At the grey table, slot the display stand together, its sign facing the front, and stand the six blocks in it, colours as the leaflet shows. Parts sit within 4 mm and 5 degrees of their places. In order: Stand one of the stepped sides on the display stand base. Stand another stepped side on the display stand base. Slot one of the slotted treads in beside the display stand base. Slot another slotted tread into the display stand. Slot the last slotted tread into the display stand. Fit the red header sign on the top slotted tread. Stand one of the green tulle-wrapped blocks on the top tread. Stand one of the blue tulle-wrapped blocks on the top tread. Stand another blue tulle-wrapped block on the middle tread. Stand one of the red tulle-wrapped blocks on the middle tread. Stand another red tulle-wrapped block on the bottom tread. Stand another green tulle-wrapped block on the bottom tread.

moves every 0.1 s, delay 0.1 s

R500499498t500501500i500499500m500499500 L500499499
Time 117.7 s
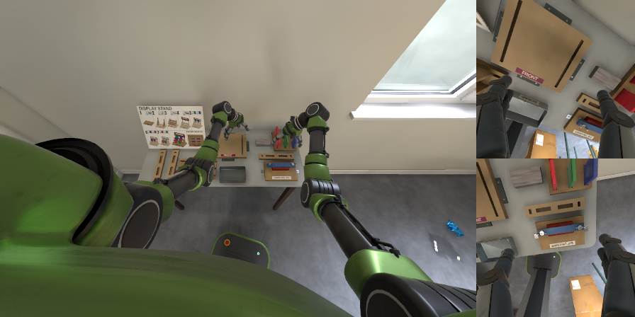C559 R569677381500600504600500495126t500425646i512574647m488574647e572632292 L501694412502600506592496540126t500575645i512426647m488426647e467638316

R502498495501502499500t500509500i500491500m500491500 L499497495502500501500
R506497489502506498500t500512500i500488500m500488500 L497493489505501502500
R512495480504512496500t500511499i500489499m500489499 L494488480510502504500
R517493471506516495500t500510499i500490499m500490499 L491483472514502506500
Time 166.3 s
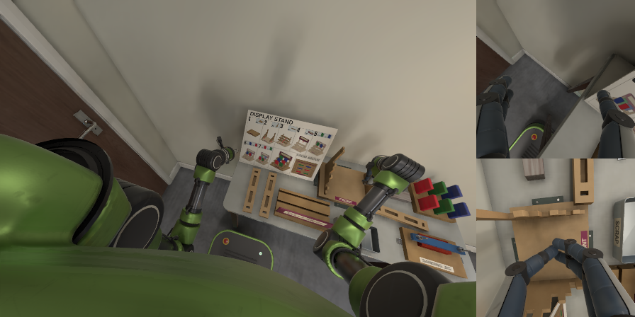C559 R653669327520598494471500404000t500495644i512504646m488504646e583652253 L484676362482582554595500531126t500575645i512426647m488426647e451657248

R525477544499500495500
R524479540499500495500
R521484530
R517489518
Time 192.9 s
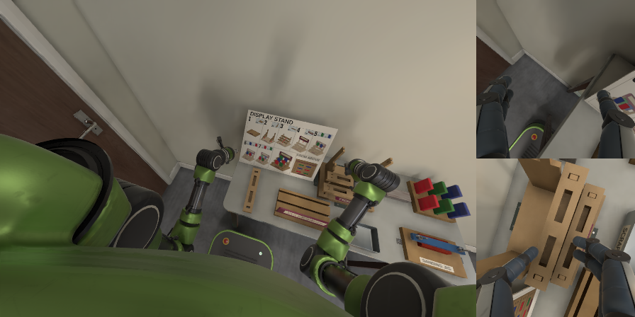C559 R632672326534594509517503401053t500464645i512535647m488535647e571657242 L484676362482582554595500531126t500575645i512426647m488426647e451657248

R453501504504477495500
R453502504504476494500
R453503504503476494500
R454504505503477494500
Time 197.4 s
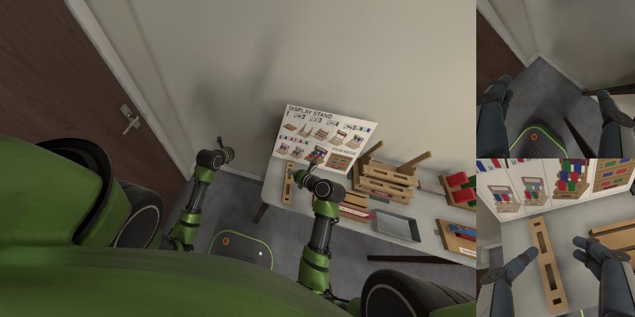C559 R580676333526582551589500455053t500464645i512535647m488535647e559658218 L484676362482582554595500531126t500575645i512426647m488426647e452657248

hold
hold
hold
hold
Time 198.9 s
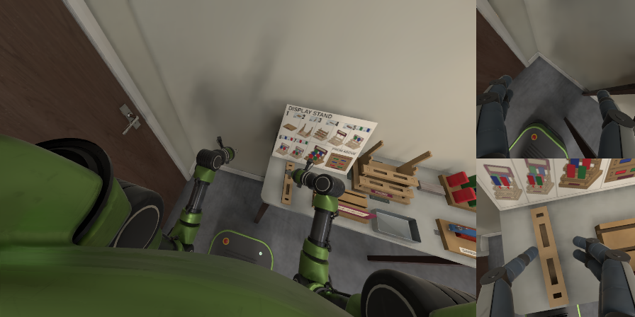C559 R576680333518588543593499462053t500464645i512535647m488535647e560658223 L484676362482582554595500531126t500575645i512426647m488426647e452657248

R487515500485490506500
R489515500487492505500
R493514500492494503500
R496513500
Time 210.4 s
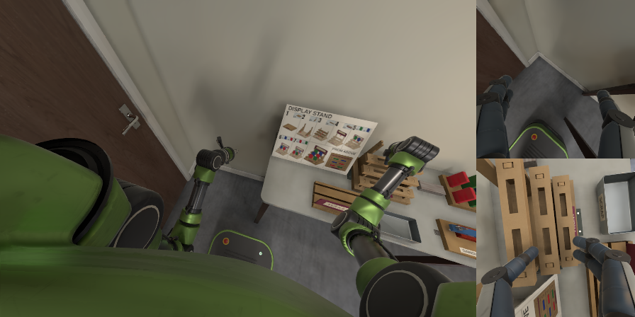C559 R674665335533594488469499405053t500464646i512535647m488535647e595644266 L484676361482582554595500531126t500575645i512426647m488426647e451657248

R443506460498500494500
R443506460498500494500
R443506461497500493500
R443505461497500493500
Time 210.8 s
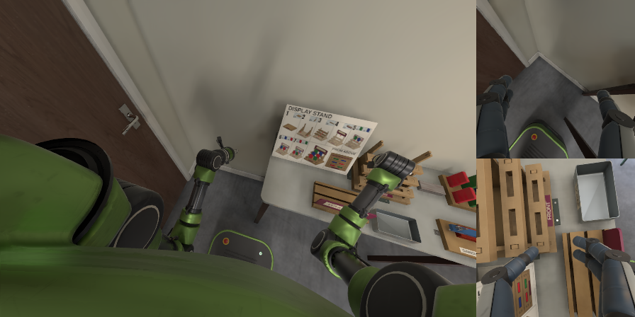C559 R656667322540591487469500405053t500464646i512535647m488535647e579654252 L484676361482582554595500531126t500575645i512426647m488426647e451657248

R443505461497500494500
R444505461498500494500
R447506462498500494500
R454507466498500495500
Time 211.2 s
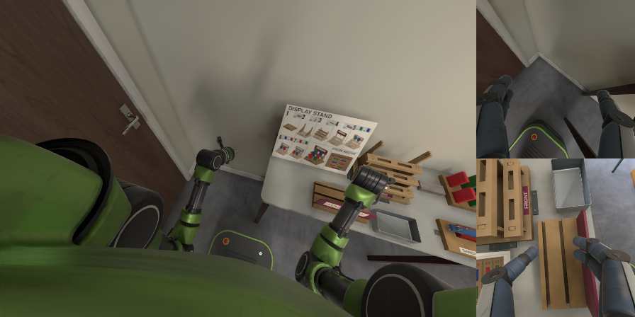C559 R637669309547587485469500405053t500464646i512535647m488535647e565658235 L484676362482582554595500531126t500575645i512426647m488426647e452657248

R464508472499501496500
R477509481
R489510489
R496509495499500500500
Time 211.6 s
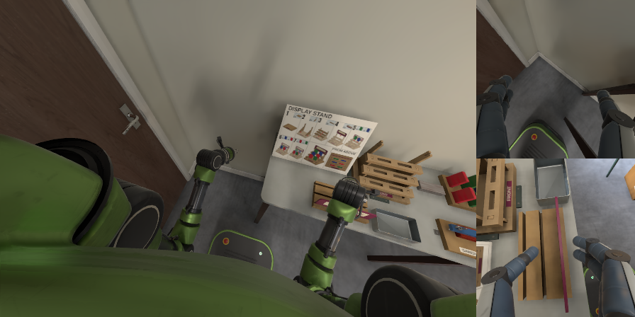C559 R625671300551584484469501405053t500464646i512535647m488535647e557658220 L484676362482582554595500531126t500575645i512426647m488426647e452657248

R499506498
hold
hold
hold
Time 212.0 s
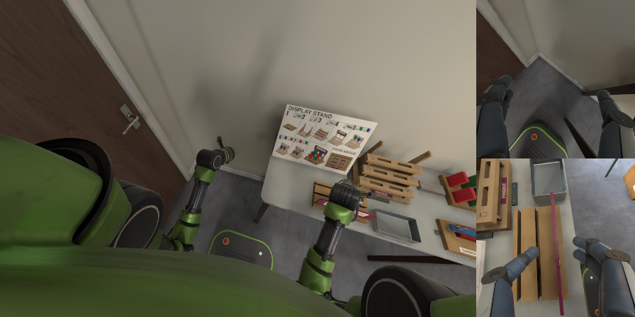C559 R624674298551584483469500405053t500464646i512535647m488535647e556657217 L484676362482582554595500531126t500575645i512426647m488426647e452657248

hold
R500500499
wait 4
R500500498
hold
hold
hold
R503507498t500505500i500496500m500496500
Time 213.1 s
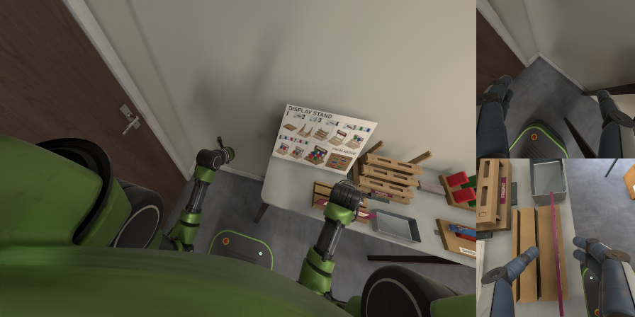C559 R624674298551584483469500405053t500464646i512535647m488535647e556657217 L484676362482582554595500531126t500575645i512426647m488426647e452657248

R505515497t500513500i500488500m500488500
R507523497i500488500m500488500
R507524497i500488500m500488500
R506522497t500505498i500496499m500496499
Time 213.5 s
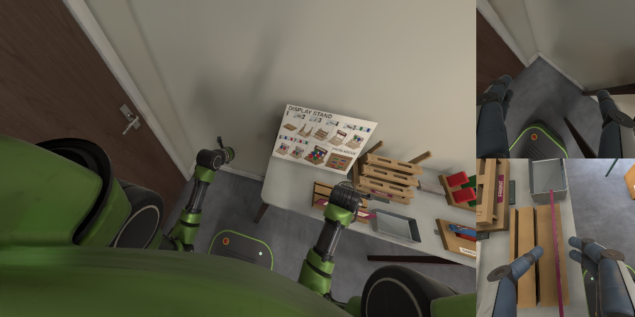C559 R625678298551584483469500405034t500474646i512526647m488526647e555657216 L484676362482582554595500531126t500575645i512426647m488426647e452657248

R504517497t500503500i500497500m500497500
Rt500505499i500496499m500497499
R501504498t500510497i500492498m500492498
Rt500502500i500498500m500498500
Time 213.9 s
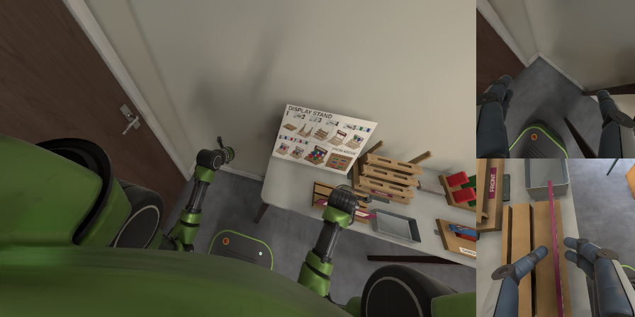C559 R627685297551584483469500405023t500480645i512520647m488520646e554657215 L484676362482582554595500531126t500575645i512426647m488426647e452657248

Rt500497501i500502501m500501501
Ri500503501
hold
Rt500504500i500495500m500495500
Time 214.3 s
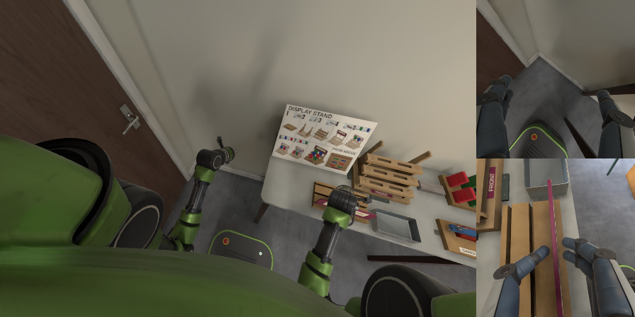C559 R627685297551584483469500405020t500481645i512518647m488518646e554657215 L484676362482582554595500531126t500575645i512426647m488426647e452657248

Rt500504500i500495500
Rt500504500i500495500m500495500
Rt500504500i500495500m500495500
Rt500504500i500495500m500495500
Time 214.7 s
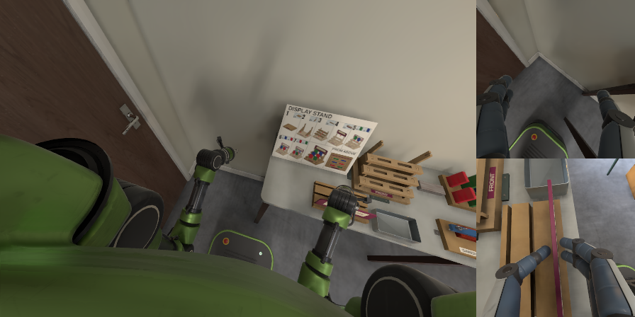C559 R627685297551584483469500405013t500484645i512514647m488514647e554657215 L484676362482582554595500531126t500575645i512426647m488426647e452657248

Rt500504500i500495500m500495500
Rt500504500i500495500m500495500
Rt500504500i500495500m500495500
Rt500502499i500498499m500498499
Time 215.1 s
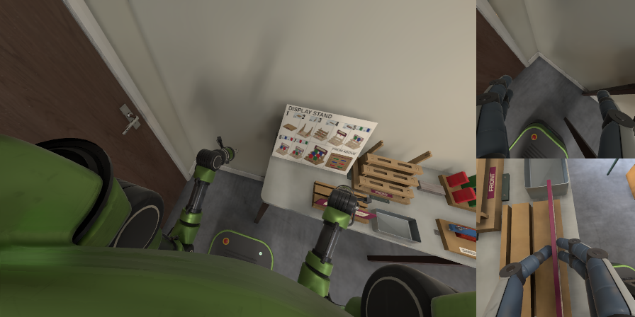C559 R627685297551584483469500405004t500488645i512509647m488509647e554657215 L484676362482582554595500531126t500575645i512426647m488426647e452657248

Rt500508496i500494497m500494497
Rt500514493i500490495m500489495
Rt500515492i500488494m500488494
R499494500m500488494
R499483500t500514493
R504474503t500514494
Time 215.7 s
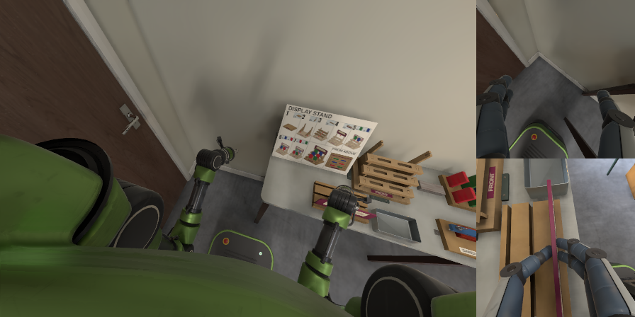C559 R627685297551584483469500405001t500490644i512508646m488508646e554657215 L484676362482582554595500531126t500575645i512426647m488426647e452657248

R511471508
R521471517
R532470526
R541469534
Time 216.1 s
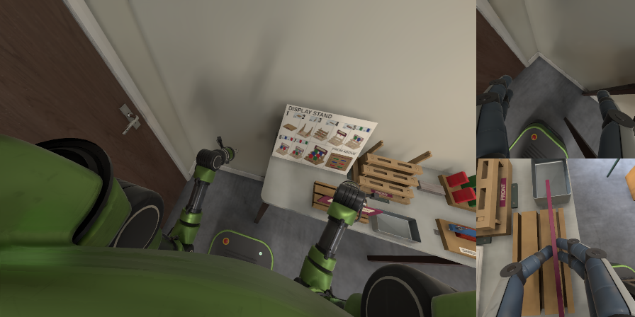C559 R630676300551584483469500405001t500490644i512508646m488508646e557658221 L484676362482582554595500531126t500575645i512426647m488426647e452657248

R546467538500499499500
R547467539
R547466539
R547466539
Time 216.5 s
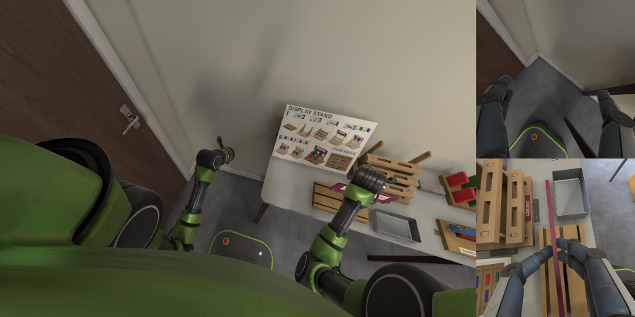C559 R644666312552584483469500405001t500490644i512508646m488508646e568657239 L484676362482582554595500531126t500575645i512426647m488426647e451657248

R548466539
R548466539
R548466540
R547466540500499500500
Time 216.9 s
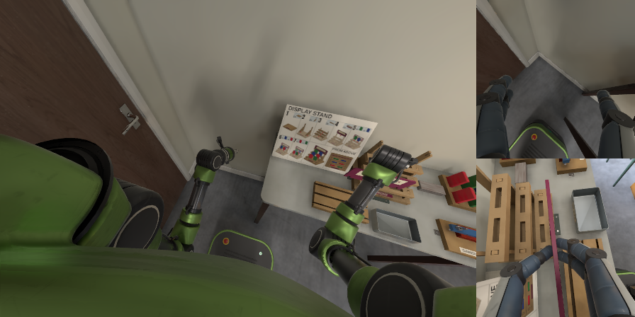C559 R660656325552584483469499405001t500490644i512508646m488508646e582652257 L484676362482582554595500531126t500575645i512426647m488426647e451657248

R547466539
R547466539
R547466539
R547466539
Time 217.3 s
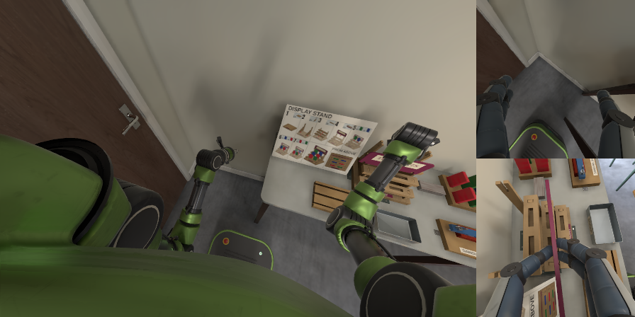C559 R676645339552584483470499405001t500490644i512508646m488508646e595640272 L484676361482582554595500531126t500575645i512426647m488426647e451657247

R546467539
R541471535
R534477529
R524488521
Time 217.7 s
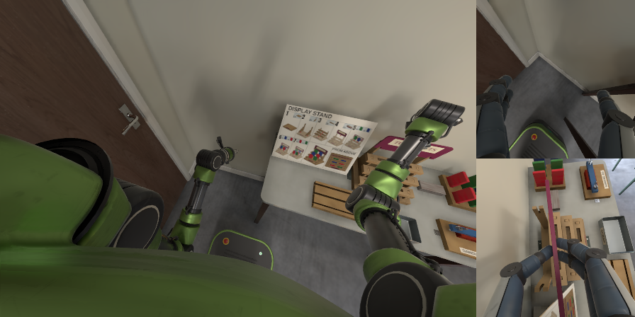C559 R691634352551584482470499405001t500490644i512508646m488508646e607624284 L484676361482582554595500531126t500575645i512426647m488426647e451657247

R514499513
R506506506
hold
hold
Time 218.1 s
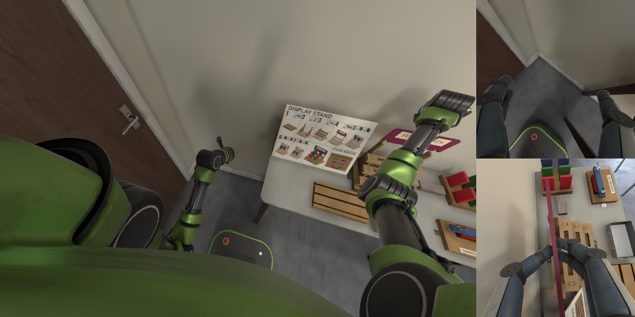C559 R698633358552584483470499405001t500490644i512508646m488508646e612616288 L484676361482582554595500531126t500575645i512426647m488426647e451657247

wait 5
R498498499
hold
hold
hold
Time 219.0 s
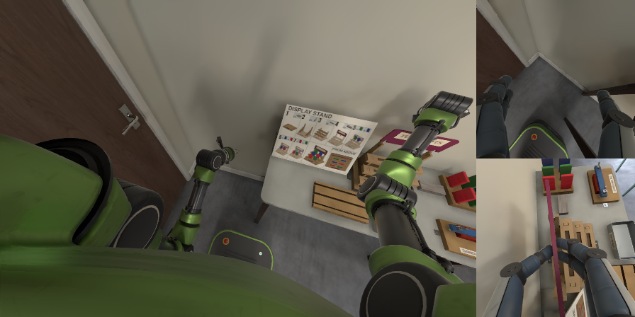C559 R698634358552584483470499405001t500490644i512508646m488508646e612616288 L484676361482582554595500531126t500575645i512426647m488426647e451657247

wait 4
R499500500499501500500
R499502500498502501500
R499504500498503501500
R499505499498503501500
R499505499
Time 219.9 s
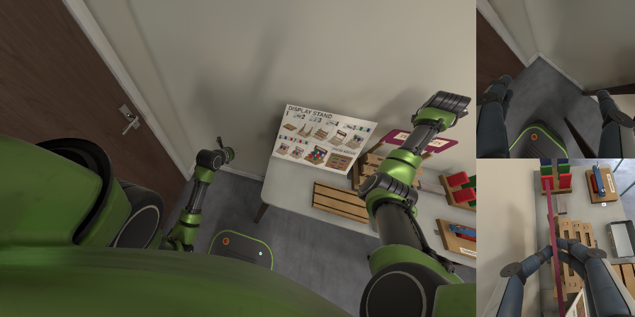C559 R698635358551584481469497405001t500490644i512508646m488508646e612615289 L484676361482582554595500531126t500575645i512426647m488426647e451657247

R499504499
R499504499
R499503499
hold
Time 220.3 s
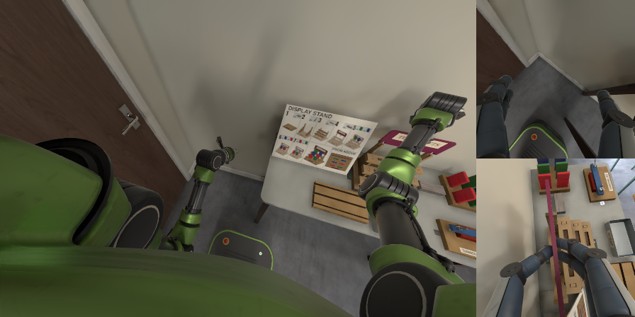C559 R698637358550584479467496406001t500490644i512508646m488508646e612615289 L484676361482582554595500531126t500575645i512426647m488426647e451657247

hold
R499499499
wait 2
R498504499
R498509499
